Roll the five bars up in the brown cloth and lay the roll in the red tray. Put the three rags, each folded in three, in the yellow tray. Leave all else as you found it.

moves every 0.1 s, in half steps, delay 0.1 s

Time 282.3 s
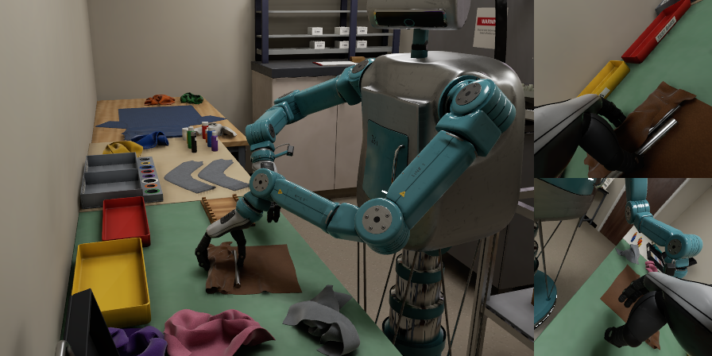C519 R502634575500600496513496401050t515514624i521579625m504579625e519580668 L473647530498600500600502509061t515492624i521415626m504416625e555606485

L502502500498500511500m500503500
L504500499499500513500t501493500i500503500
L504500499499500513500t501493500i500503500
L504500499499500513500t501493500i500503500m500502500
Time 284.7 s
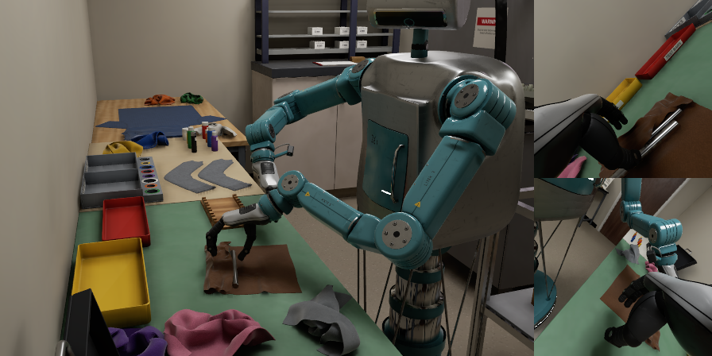C519 R502634575500600496513496401050t515514624i521579625m504579625e519580667 L476640530471596498596529506049t515485624i521421625m504421625e564611480

R504504489 L520486491501524496500
R505504486 L525496486501530496500
R506504484 L527500485499534494500
R506504484500502500500 L529500485499536494500
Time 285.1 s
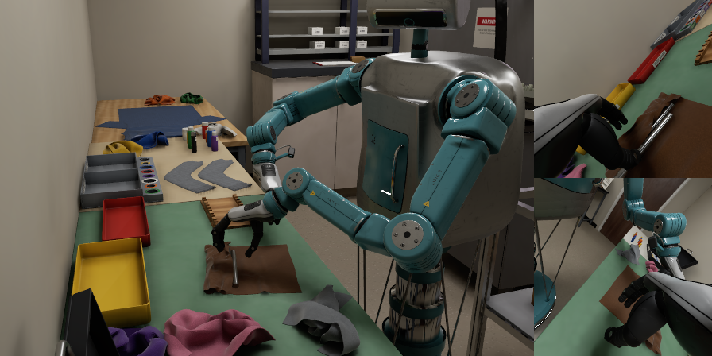C519 R503635573500600496513496401050t515514624i521579625m504579625e518581666 L481637527474597503596526488049t515485624i521421625m504421625e566609471

R506504484t500501500i500499500m500499500 L529500485499538494500t500499500i500501500
R506504484 L529502485499536494500
R506504482 L527500485499536494500
R504504483 L529502485498536492500
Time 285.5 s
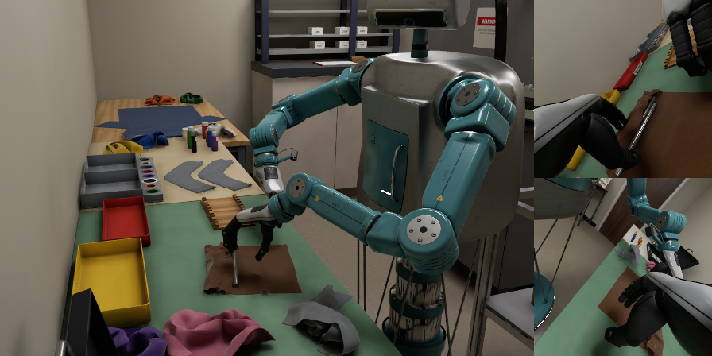C519 R504636569500600496512496401048t515515624i521578625m504579625e517583663 L487638525480598508590522462048t515485624i521422625m504421625e569603460

R505504485 L527500485498536492500
R506504484 L527500485499536494500m500501500e499454461
R506504484500502500500 L529500485497536495500
R506504484 L529502485497536495500
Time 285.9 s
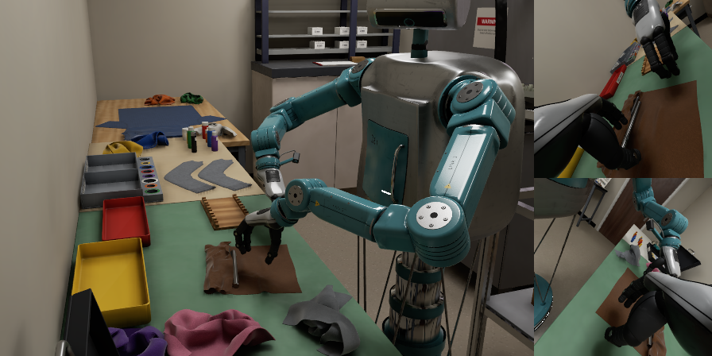C519 R506637565501600497512496401048t515515624i521578625m504579625e516585660 L494638521486599510577517439048t515485624i521422625m504421625e570594451

R506504484t500501500 L527502485497536495500
R506504484 L527500485497536495500
R506504482 L530500487495536495500
R506504482500502500500 L530502487495536495500
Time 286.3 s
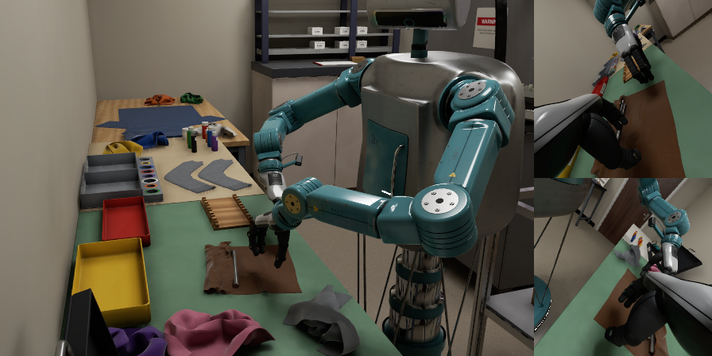C519 R507638562501600497511496401048t515516624i521578625m504579625e515587658 L500638518492599510559513420048t515485624i521422625m504422625e570587446

R505504485 L530500487495536495500
R506504484i500499500m500499500 L530500487495536497500
R505504485 L530502487495536497500
R505506485 L528506487495536497500
